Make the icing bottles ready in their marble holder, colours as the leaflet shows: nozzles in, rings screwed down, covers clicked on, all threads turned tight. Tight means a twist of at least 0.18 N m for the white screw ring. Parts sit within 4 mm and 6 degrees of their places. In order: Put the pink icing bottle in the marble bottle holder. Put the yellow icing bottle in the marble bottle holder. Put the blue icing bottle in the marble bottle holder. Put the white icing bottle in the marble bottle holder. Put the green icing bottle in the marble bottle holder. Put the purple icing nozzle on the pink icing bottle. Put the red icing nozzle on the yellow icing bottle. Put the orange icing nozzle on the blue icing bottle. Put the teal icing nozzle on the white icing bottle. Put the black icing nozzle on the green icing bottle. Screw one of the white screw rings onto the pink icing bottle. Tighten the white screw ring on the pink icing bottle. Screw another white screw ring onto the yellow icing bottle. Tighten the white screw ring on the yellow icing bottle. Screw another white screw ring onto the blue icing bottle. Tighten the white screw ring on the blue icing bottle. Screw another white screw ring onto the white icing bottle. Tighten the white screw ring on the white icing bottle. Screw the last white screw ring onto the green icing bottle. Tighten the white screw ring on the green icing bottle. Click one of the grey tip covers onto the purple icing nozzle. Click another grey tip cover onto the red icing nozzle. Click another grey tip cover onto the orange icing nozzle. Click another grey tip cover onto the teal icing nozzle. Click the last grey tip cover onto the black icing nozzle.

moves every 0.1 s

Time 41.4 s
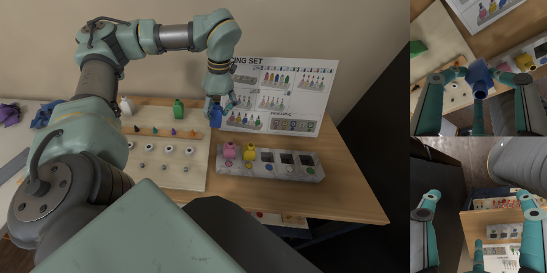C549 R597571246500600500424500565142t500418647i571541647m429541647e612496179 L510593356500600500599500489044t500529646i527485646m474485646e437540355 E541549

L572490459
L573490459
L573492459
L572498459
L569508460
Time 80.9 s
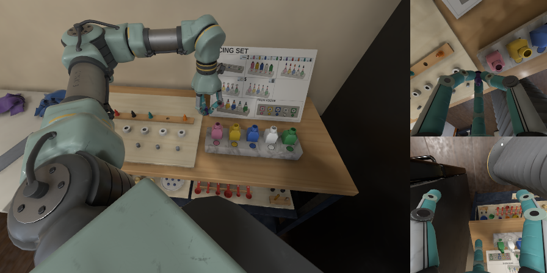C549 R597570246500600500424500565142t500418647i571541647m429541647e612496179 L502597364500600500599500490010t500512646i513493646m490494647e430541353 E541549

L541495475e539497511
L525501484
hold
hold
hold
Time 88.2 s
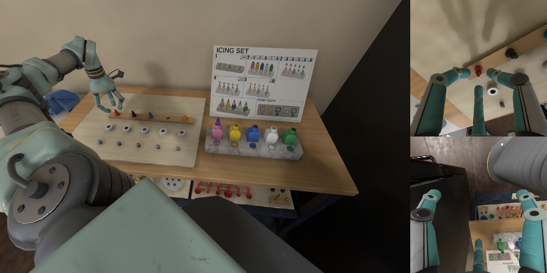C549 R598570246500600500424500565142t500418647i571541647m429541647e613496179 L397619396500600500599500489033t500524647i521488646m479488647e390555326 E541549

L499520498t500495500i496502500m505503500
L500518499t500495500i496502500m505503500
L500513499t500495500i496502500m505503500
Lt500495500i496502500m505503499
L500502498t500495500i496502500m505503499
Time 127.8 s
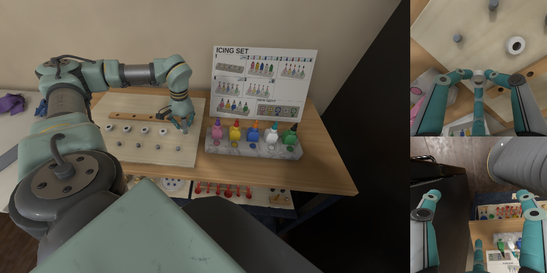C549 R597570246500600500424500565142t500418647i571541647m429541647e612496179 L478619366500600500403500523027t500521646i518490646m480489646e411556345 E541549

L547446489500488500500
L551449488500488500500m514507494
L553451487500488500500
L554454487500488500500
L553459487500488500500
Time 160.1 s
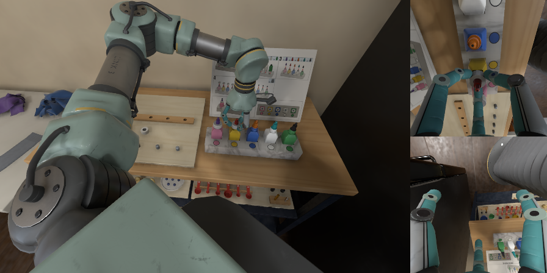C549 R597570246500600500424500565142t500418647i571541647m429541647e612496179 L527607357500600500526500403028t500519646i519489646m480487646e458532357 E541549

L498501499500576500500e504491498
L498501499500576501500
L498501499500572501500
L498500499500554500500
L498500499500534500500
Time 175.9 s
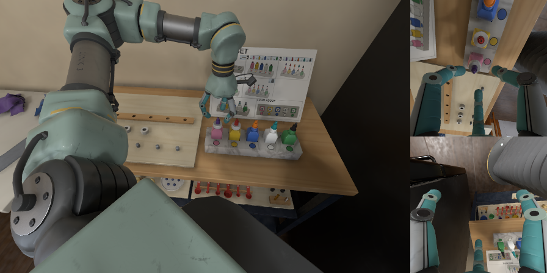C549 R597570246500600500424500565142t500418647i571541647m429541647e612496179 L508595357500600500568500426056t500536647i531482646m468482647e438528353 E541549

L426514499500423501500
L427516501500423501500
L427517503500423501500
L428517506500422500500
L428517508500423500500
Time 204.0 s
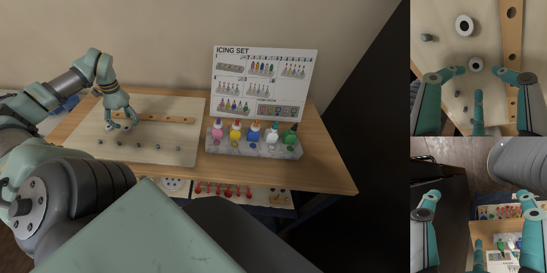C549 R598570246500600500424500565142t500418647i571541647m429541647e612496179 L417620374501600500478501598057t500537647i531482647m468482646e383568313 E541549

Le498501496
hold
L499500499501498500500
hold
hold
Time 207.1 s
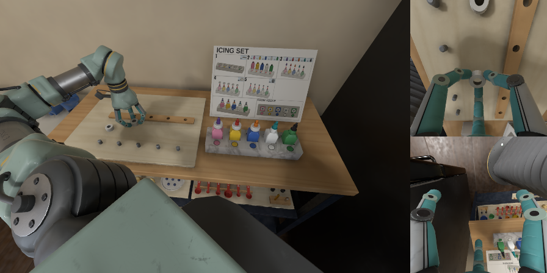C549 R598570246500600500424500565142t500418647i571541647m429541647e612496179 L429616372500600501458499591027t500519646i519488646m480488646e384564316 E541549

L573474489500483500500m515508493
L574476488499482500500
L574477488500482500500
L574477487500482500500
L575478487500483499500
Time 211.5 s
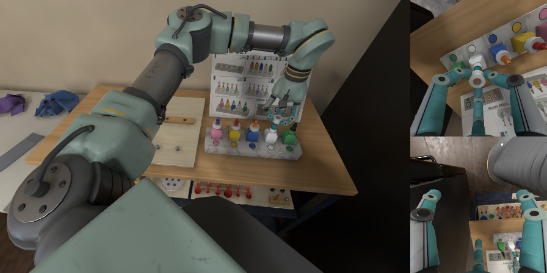C549 R597571246500600500424500565142t500418647i571541647m429541647e611496179 L560598354500600500400500502027t500519646i520488646m480488646e489534352 E541549

L498521500
L499517499
L499514499
L498511499
L498510499501501500500
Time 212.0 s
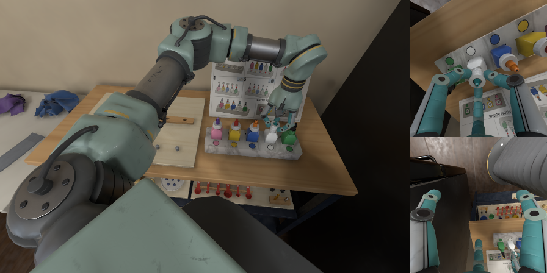C549 R597571246500600500424500565142t500418647i571541647m429541647e611496179 L560605354500600500400500502027t500519646i520488646m480488646e489538353 E541549

L498507500501507500500m514509493
L499505500501515500500
L499503501500528500500
L499501501500540500500
L499501501500554500500
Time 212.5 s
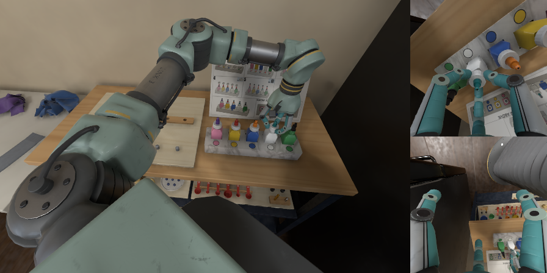C549 R597571246500600500424500565142t500418647i571541647m429541647e611496179 L560607355500600500403500523027t500519646i519488646m480489646e490539353 E541549

L499501502500564500500
L500501502500571500500
L500501502500575500500
L500501501500576500500t500490495i487510493m515507493
L501501501500577500500
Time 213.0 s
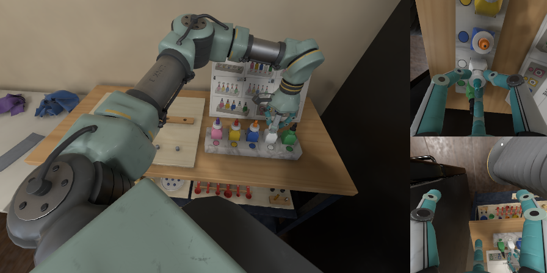C549 R597571246500600500424500565142t500418647i571541647m429541647e611496179 L560607355500600500455500589027t500519646i519488646m480489646e490537353 E541549

L501501500500577500500
L501501500500577500500
L501501499500577500500
L501501499500576500500
L501501499500576500500
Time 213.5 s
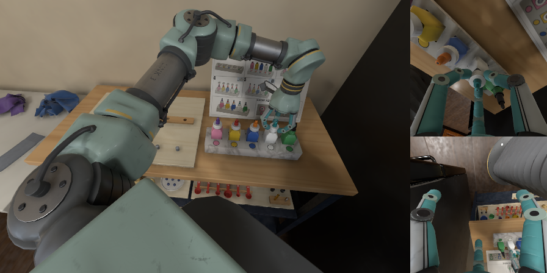C549 R597571246500600500424500565142t500418647i571541647m429541647e612496179 L561607355500600500548500588027t500519646i519489646m480488646e491535352 E541549

L501501499500576500500
L500501498500577500500
L500501498500577500500
L500501498500577500500
L499501497500577500500
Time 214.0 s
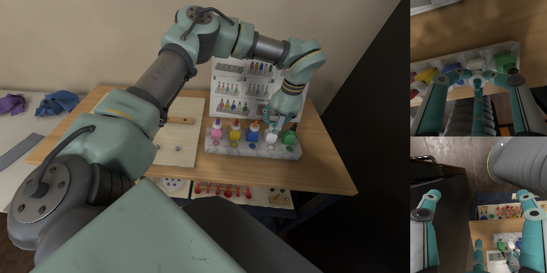C549 R597571246500600500424500565142t500418647i571541647m429541647e612496179 L561607355500600500599500510027t500519646i519489646m480488646e492533351 E541549

L499501498500577500500
L498501498500577500500
L498501498500577500500
L498501498500577500500
L497501498500576500500
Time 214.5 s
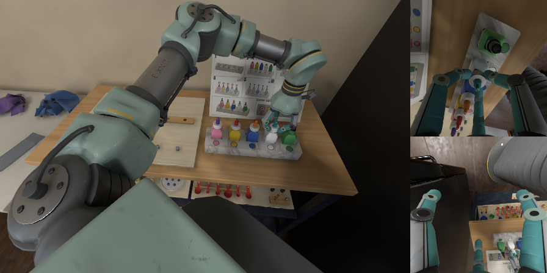C549 R597571246500600500424500565142t500418647i571541647m429541647e612496179 L561608354500600500571500430027t500519646i519489646m480488646e493531350 E541549

L497501498500576500500
L497501499500576500500
L497500499500577500500
L497500499499577500500m515506494
L497500500499573500500
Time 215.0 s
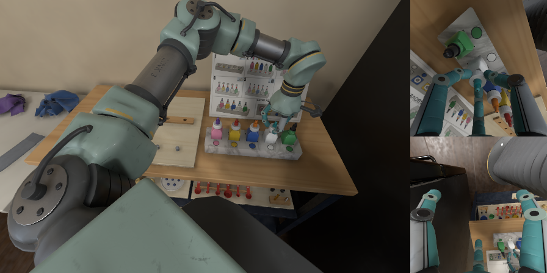C549 R597571246500600500424500565142t500418647i571541647m429541647e611496179 L560608354500600501473501404027t500519646i519489646m480488646e492530350 E541549

L497501500499555500500
L498500500500534500500
L498500499
hold
hold
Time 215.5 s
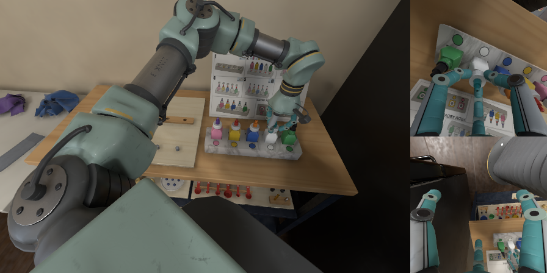C549 R597571246500600500424500565142t500418647i571541647m429541647e611496179 L560608354500600500432500427027t500519646i519489646m480488646e492530350 E541549

hold
L499500500500499500500t500492497i490507495m512505495
L499500501500496500500t500497499i496502499m504502499
L500500501500491500500t500501500i501500500m499500500
L500500501500485500500t500502500i502499500m498499500
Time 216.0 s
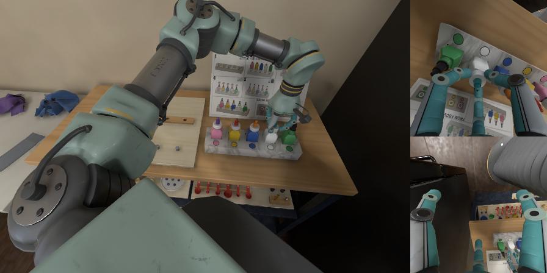C549 R597571246500600500424500565142t500418647i571541647m429541647e611496179 L560608354500600500435500424030t500521646i521489646m479488646e492530350 E541549

L500500501500473500500t500503500i502498500m497498500
L500500501500460500500
L499499500500446500500i501499500
L499499500500434500500m501501500
L499499499500427500500t500500499i499500500
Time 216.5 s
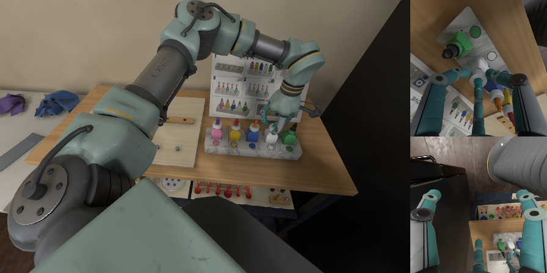C549 R597571246500600500424500565142t500418647i571541647m429541647e611496179 L560608354500600500487500401035t500524646i523487646m477486646e492530350 E541549

L499499499500423500500
L499498499500422499500
L499498500500421499500
L498498500501421500500
L498499500500421500500t500499500e502501499
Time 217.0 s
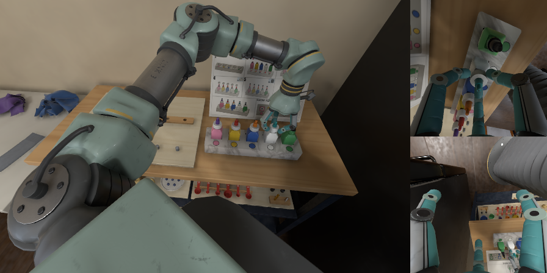C549 R597571246500600500424500565142t500418647i571541647m429541647e611496179 L560608354500600500576500435034t500524646i522487646m478487646e492532351 E541549

L498499499500421500500
L499499499500421500500
L499498499500421500500
L499498500500421500500
L498499500500421500500
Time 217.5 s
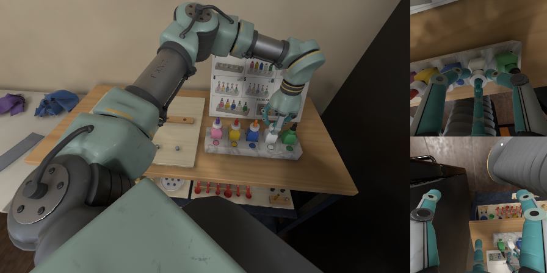C549 R597570246500600500424500565142t500418647i571541647m429541647e611496179 L560608354500600500595500530033t500523646i522487646m478487646e492532351 E541549

L498499499500421500500
L498499499500421500500
L498499499500422500500
L499499499500421500500
L499498499500423500500
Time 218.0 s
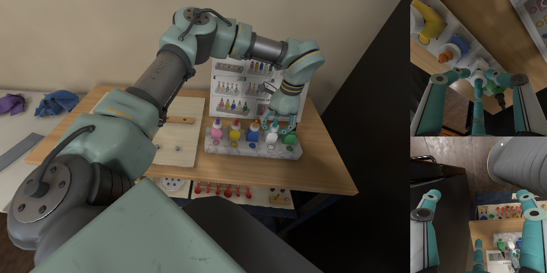C549 R597570246500600500424500565142t500418647i571541647m429541647e611496179 L560608354500600500526500597033t500524646i522487646m478487646e491534351 E541549

L499498500500432500500
L499498500500444500500
L499499500500463500500
hold
hold
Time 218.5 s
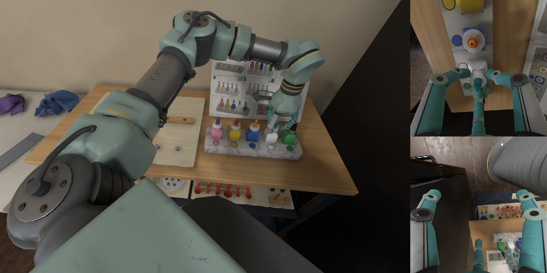C549 R597570246500600500424500565142t500418647i571541647m429541647e611496179 L561608354500600500467500595033t500523646i522487646m478487646e491535352 E541549

L498499499
hold
hold
L499498499500501500500t500498501i497502501m502501501
L499498499500503500500t500497501m503502501
L499499499500507500500t500496500i496503500
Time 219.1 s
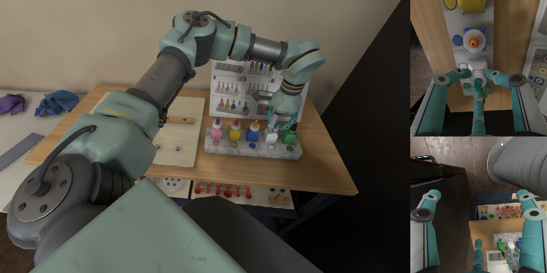C549 R597570246500600500424500565142t500418647i571541647m429541647e611496179 L560607354500600500467500595031t500522647i520488647m479488647e491535352 E541549

L498499499500511500500t500501500i499501500
L499499499500520500500t500495498i494504497m506503497
L499499499500530500500t500490496i488507494m512506494
L499499499500545500500t500488495i486508493m514507493
L498499499500558500500i488508494
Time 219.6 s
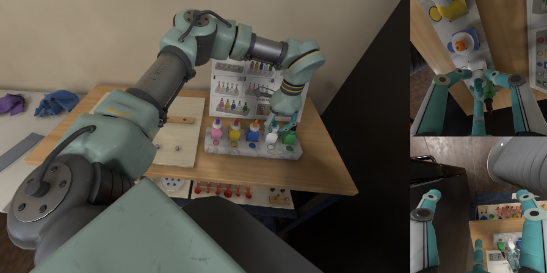C549 R597570246500600500424500565142t500418647i571541647m429541647e611496179 L560608354500600500500500600027t500521646i518488646m480489646e491535351 E541549

L498499499500567500500
L498499499500572500500i488509494
L498499499500574500500
L498499499500574500500
L499499499500574500500t500488495i486510493m515508493
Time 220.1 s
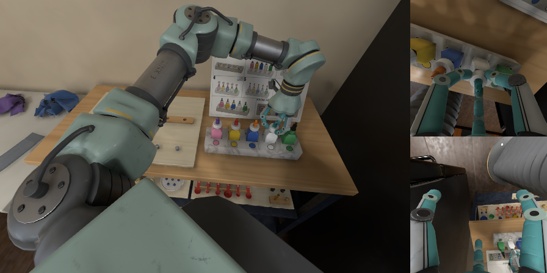C549 R597570246500600500424500565142t500418647i571541647m429541647e611496179 L560608354500600500579500561027t500521646i518489646m480489646e491533351 E541549

L499499499500574500500
L498499499500575500500
L498499500500575500500m515507493
L498499500500575500500
L498499500500575500500
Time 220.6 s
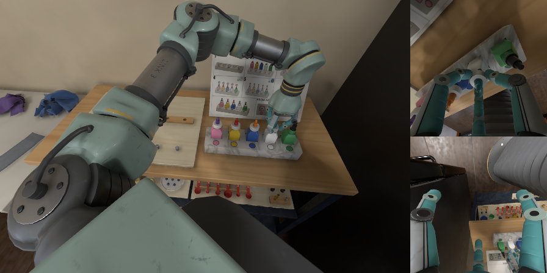C549 R597570246500600500424500565142t500418647i571541647m429541647e611496179 L560608354500600500596500471027t500521646i518489646m481489646e492531351 E541549

L498499500500575500500
L498499500500575500500
L499499499500575500500
L499499499500575500500
L499499499500575500500
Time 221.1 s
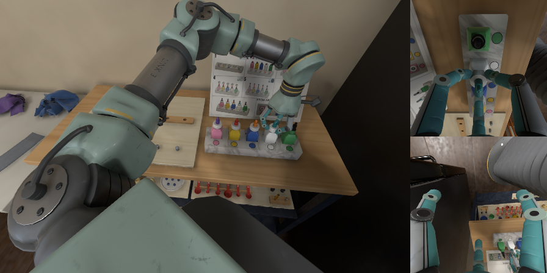C549 R597570246500600500424500565142t500418647i571541647m429541647e611496179 L560608354500600500531500405027t500521646i518489646m481489646e492530350 E541549

L498499500500574500500
L498499500500574500500
L498499500500573500500
L499499500500565500500
L499499500500554500500
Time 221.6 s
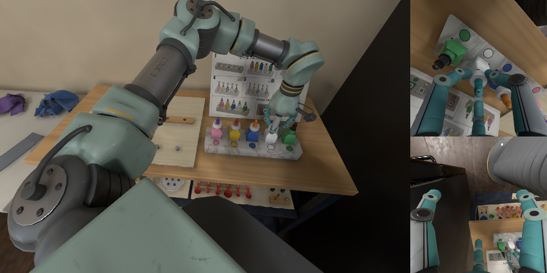C549 R597570246500600500424500565142t500418647i571541647m429541647e611496179 L560608354500600500444500417027t500521646i518489646m481489646e492530350 E541549

L499499500500536500500
hold
L498498500500509500500
hold
hold
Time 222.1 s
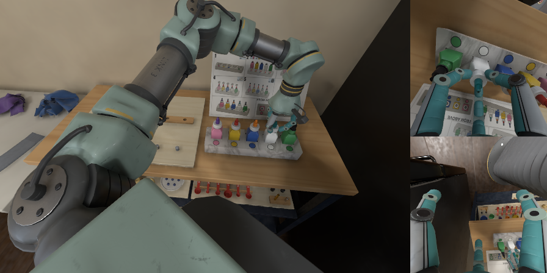C549 R597570246500600500424500565142t500418647i571541647m429541647e611496179 L560608354500600500425500433027t500521646i518489646m481489646e492530350 E541549

hold
L499498500500499500500t500491496i490508495m512506495
L499499500500496500500t500497499i496503499m504502499
L499499500500491500500t500501500i501500500m499500500
L499499499500485500500t500502500i502499500m498499500
L499499499500473500500t500503500i503498500m497498500
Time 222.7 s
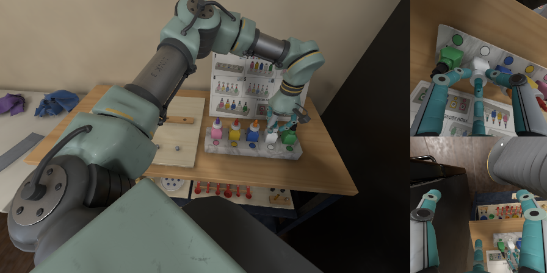C549 R597570246500600500424500565142t500418647i571541647m429541647e611496179 L560608354500600500432500427031t500523647i521488647m479488647e492530350 E541549

L499499499500461500500t500503500
L498499499500446500500m498499500
L498498499500434500500i501499500
L498498499500426500500t500501500
L498498500500422500500
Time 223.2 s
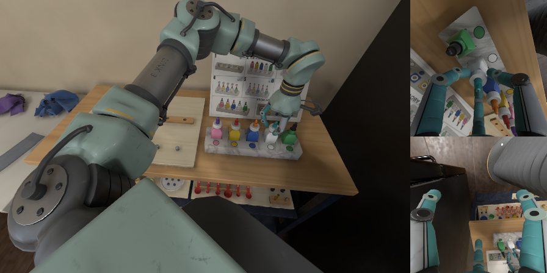C549 R597570246500600500424500565142t500418647i571541647m429541647e611496179 L560608354500600500498500400037t500526647i523487647m477487647e492530350 E541549

L499499500500421500500t500501500i501500500
L499499500500420500500
L499499499500420500500
L499499499500420500500
L498499499500420500500
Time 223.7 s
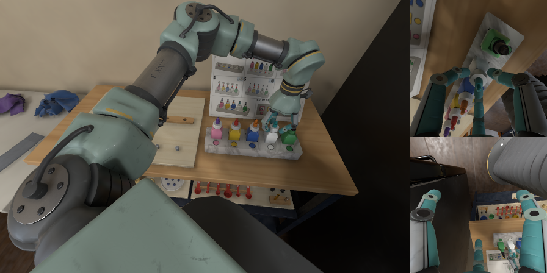C549 R597570246500600500424500565142t500418647i571541647m429541647e611496179 L560608354500600500584500446038t500527647i523487647m477487647e492532351 E541549

L498499499500420500500
L498498499500420500500
L499498499500420500500
L499499500500420500500e503503500
L499499500500420500500
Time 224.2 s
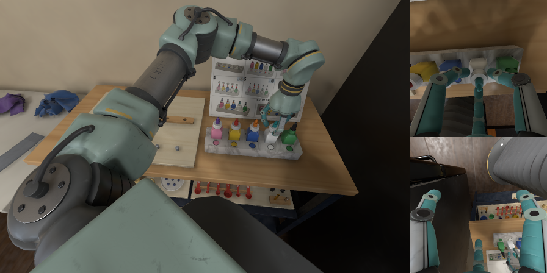C549 R597570246500600500424500565142t500418647i571541647m429541647e611496179 L560608354500600500590500544038t500527647i523487647m477487647e491533351 E541549

L499499500500420500500
L499499499500420500500
L498499499500420500500
L498498499500420500500
L498498500500420500500
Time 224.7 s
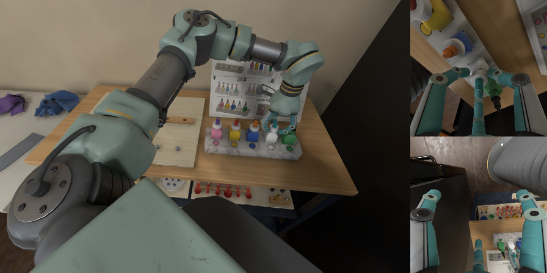C549 R597571246500600500424500565142t500418647i571541647m429541647e611496179 L560608354500600500510500600038t500527647i523487647m477487647e491535352 E541549

L499498500500422500500
L499499500500431500500
L499499499500444500500
L499499499500463500500
hold
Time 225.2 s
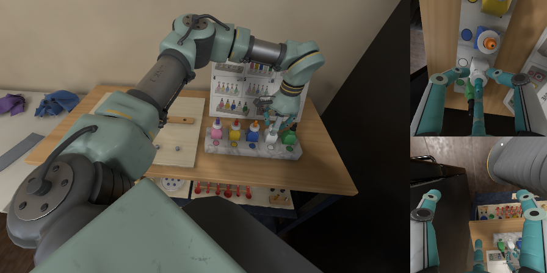C549 R597571246500600500424500565142t500418647i571541647m429541647e611496179 L560608354500600500438500578038t500527647i523487647m477487647e490537352 E541549

L499499499500491500500
hold
hold
hold
L499498500500502500500t500495500i495503500m504502500
L499498500500504500500m505502500
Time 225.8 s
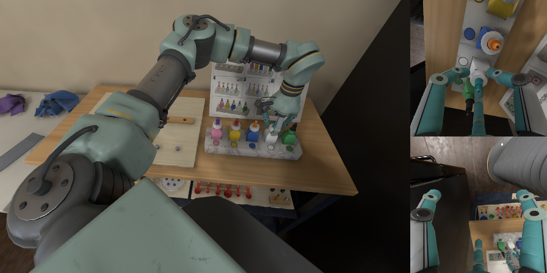C549 R597571246500600500424500565142t500418647i571541647m429541647e611496179 L560608354500600500434500575036t500526647i523487647m477487647e491537352 E541549

L499498500500507500500t500495500i495503500m505502500
L499499500500511500500i494503500m505503500
L499499500500519500500t500497499i495503498m504503498
L499499500500530500500t500492497i490506495m510506495
L499499500500546500500t500487494i485509491m516508491
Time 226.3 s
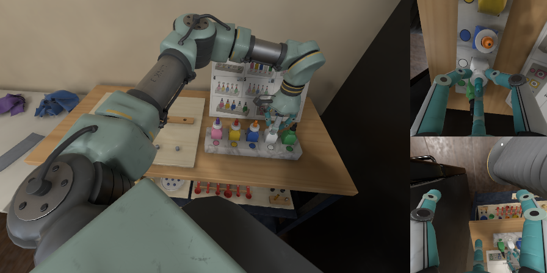C549 R597571246500600500424500565142t500418647i571541647m429541647e611496179 L561608354500600500444500583029t500523647i519489648m480489647e491537352 E541549

L499499500500561500500i485510491
L499499499500571500500
L498499499500576500500
L498499499500578500500
L498499499500579499500
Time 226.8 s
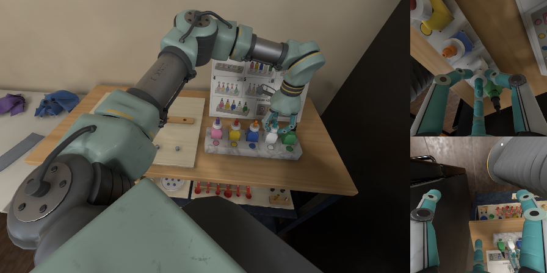C549 R597571246500600500424500565142t500418647i571541647m429541647e611496179 L561608354500600500529500596027t500522646i518489646m481489646e491535351 E541549

L499499499500579500500
L499498500500579500500
L499498500500579500500
L499498500500579500500
L499499499500579500500
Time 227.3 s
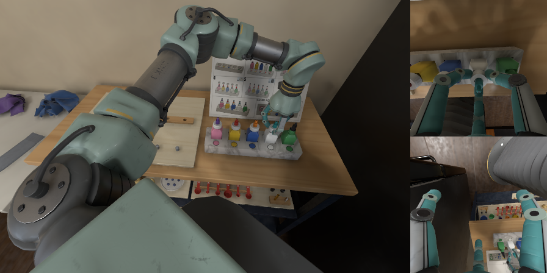C549 R597571246500600500424500565142t500418647i571541647m429541647e611496179 L561608354500600500596500526027t500522646i518489646m481489646e492533351 E541549

L499499499500580500500
L499498499500580500500
L498498500500578500500
L498498500500571500500
L498498500500563500500
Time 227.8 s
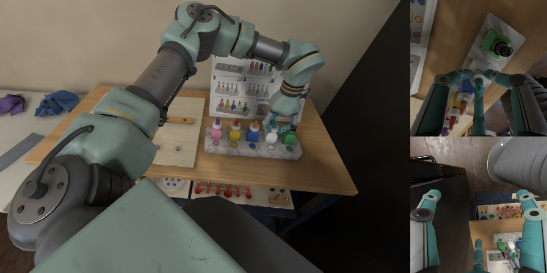C549 R597571246500600500424500565142t500418647i571541647m429541647e611496179 L561609354500600500574500433027t500522646i518490646m481489646e492531350 E541549

L499498500500557500500
L499498499500554500500
L499499499500552500500
L498499499500552500500i488512493m517505493
L497499500500551500500i490513493m519503492
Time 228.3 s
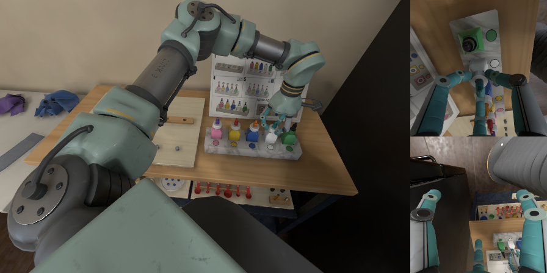C549 R597571246500600500424500565142t500418647i571541647m429541647e611496179 L561609354500600500514500401028t500522646i515486646m478493646e492531350 E541549

L497498500500550500500i492516493m521501492
L498498500500542500500i492519493m520498493
L499498500500533500500
L499499500500525500500i492520493m519498494
L499499500500499500500i492521492m519497494
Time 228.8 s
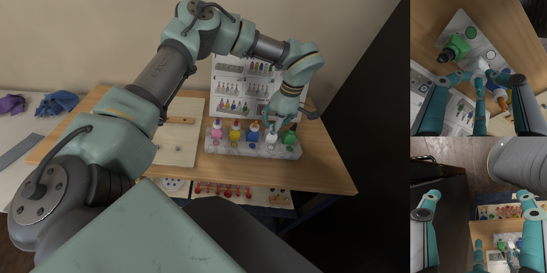C549 R597571246500600500424500565142t500418647i571541647m429541647e611496179 L560609354500600500463500407027t500522646i516485646m481494645e492530350 E541549

L499499499m518495494
hold
hold
hold
L500498499t500488495i488516492m513500495
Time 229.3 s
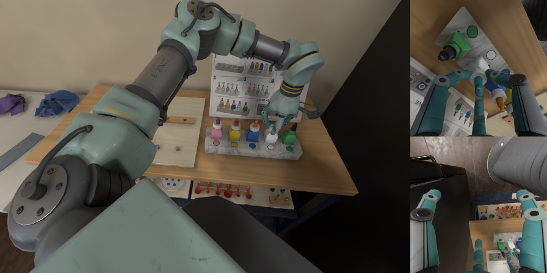C549 R597571246500600500424500565142t500418647i571541647m429541647e612496179 L560609354500600500470500404027t500522646i518486647m483492645e492530350 E541549

Lt500495498i495507497m506500498
L500497499t500501500i501500500m499500500
L500494499500500500500t500502500i502499500m499499500
L499479499500494500500t500503500i503499500m498498500
L496462499500486500500t500503500i504499500m497497500
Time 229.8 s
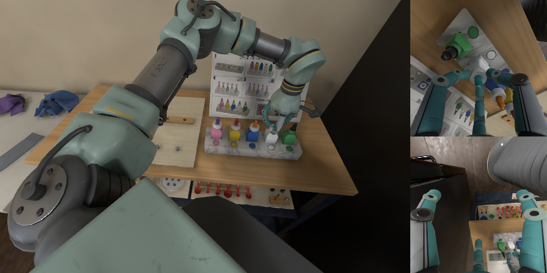C549 R597571246500600500424500565142t500418647i571541647m429541647e611496179 L560606354500600500472500404032t500526647i520484647m480491646e492530350 E541549

L485446499500475499500t500509500i509497500m491493500
L470442499500466499500t500510500i511497500m489492501
L450454500500459500500m491493501
L434473500499456500500
L423492501499455500500
